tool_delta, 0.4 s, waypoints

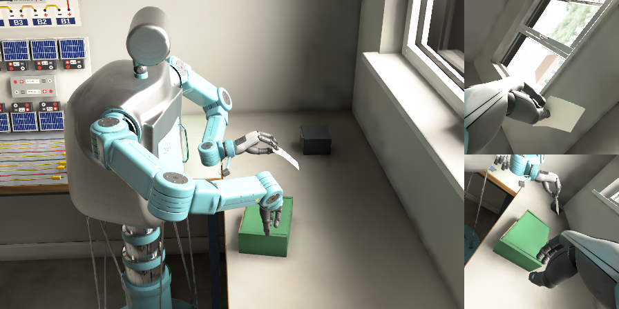R 89 958 1311, 0 100 0, 33 0 94, 30, tips 15 25 124, 21 69 125, 4 69 126. L 125 916 1699, 88 44 18, -46 89 4, 0, tips 15 -43 124, 21 -54 125, 4 -51 126. Base. Camera 1898, -1 48 88, 100 2 0

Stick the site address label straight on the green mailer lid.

R500500500t500499500i500500500m500501499 L649502443501506503500t502486494i500507497m501506496 B500500500
